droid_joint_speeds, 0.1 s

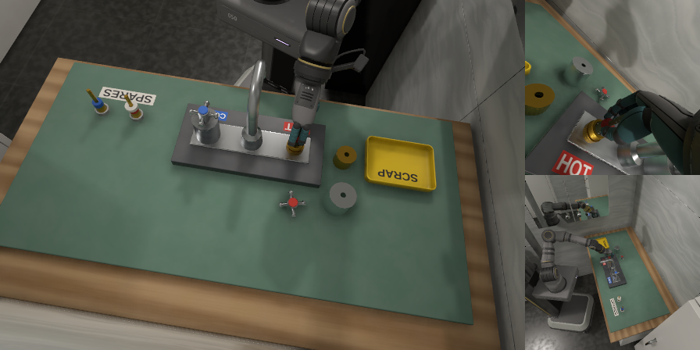R joints 74 -57 98 113 76 34 -21, 435 295 92, 3 1 -100, 97 23 3, 12, tips 13 30 104, 20 54 106, 4 55 104. Torso joints 482. Base. Camera 752 372 616, -35 -16 -92, -53 85 5

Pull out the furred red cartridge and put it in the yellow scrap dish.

[-0.01, 0.01, -0.03, -0.01, -0.04, 0.03, 0.02, 0.99, 0.000, 0.000, 0.000, 0.000, 0.000, 0.000, 0.000, 0.000, 0.000, 0.000, 0.000, 0.000, 0.00]
